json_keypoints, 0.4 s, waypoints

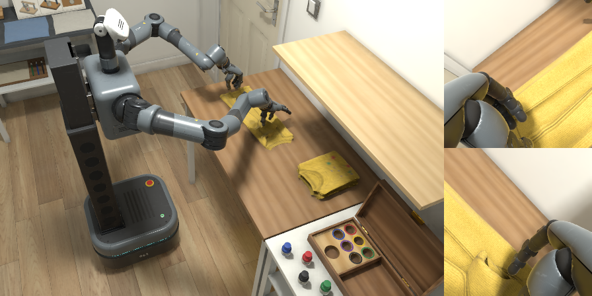R 697 -164 55, 1 1 -100, 96 26 1, 78, tips 14 8 123, 24 58 125, 6 146 108, -21 139 103. L 620 83 90, -8 -1 -100, -99 -7 8, 21, tips 17 -28 124, 25 -65 125, 6 -66 125, -14 -66 121. Base. Camera -90 -1329 1300, 29 63 -72, 92 -40 3
{"right": {"points": [695.8, -164.6, 174.7, 650.1, -176.8, 54.1, 744.3, -151.1, 55.4], "thumb": [13.9, 7.9, 123.4], "index": [24.4, 57.7, 124.9], "middle": [5.6, 146.1, 108.2], "ring": [-21.3, 139.2, 102.7]}, "left": {"points": [629.1, 84.5, 209.8, 599.3, 81.5, 91.8, 639.7, 84.4, 88.6], "thumb": [17.0, -28.2, 123.5], "index": [25.2, -65.2, 124.5], "middle": [5.6, -65.6, 124.6], "ring": [-14.3, -65.8, 121.1]}, "base": [0.0, 0.0, 0.000]}

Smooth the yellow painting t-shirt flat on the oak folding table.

{"right": {"points": [696.5, -163.5, 163.2, 651.5, -175.1, 42.6, 744.6, -150.5, 43.9], "thumb": [14.0, 8.0, 123.5], "index": [24.9, 57.6, 124.9], "middle": [5.6, 146.1, 108.3], "ring": [-21.8, 139.0, 103.1]}, "left": {"points": [629.1, 84.5, 209.8, 598.8, 81.5, 91.8, 640.3, 84.4, 88.5], "thumb": [16.9, -28.3, 123.5], "index": [25.3, -65.1, 124.5], "middle": [5.6, -65.5, 124.2], "ring": [-14.1, -65.9, 121.1]}, "base": [0.0, 0.0, 0.001]}
